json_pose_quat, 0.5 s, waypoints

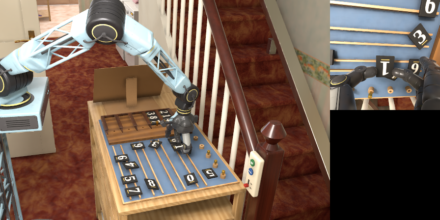R 735 -67 58, 0 8 -100, -12 99 8, 36, tips 0 -32 158, 30 98 175, 0 28 160, -30 98 175. Camera 387 -1372 936, 18 87 -46, 98 -19 3
{"arm": {"position": [0.735, -0.067, 0.058], "rotation": [0.000, -0.060, 0.997, 0.039], "gripper": 0.036, "thumb": [0.000, -0.032, 0.158], "index": [0.030, 0.098, 0.175], "middle": [0.000, 0.028, 0.160], "ring": [-0.030, 0.098, 0.175]}}

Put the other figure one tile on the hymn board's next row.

{"arm": {"position": [0.670, 0.038, 0.059], "rotation": [-0.004, -0.059, 0.996, 0.061], "gripper": 0.022, "thumb": [0.000, -0.028, 0.156], "index": [0.030, 0.099, 0.174], "middle": [0.000, 0.021, 0.158], "ring": [-0.030, 0.099, 0.174]}}
